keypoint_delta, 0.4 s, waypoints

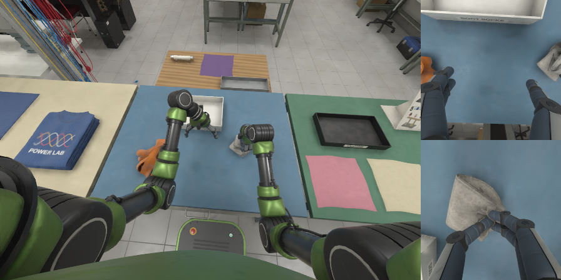R 170 751 419, -1 100 0, 30 0 -95, 0, tips 0 -5 145, 12 5 146, -12 6 146. L -45 679 445, 0 100 0, 99 0 -13, 126, tips 0 72 145, 12 -71 147, -12 -71 146. Base. Camera 1601, 0 85 52, 100 0 0

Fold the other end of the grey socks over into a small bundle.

R500500499489500536511500466t500478501i500521501m500520501 L501501500495499502504499498t500499500i500500500m500500500 B500500500
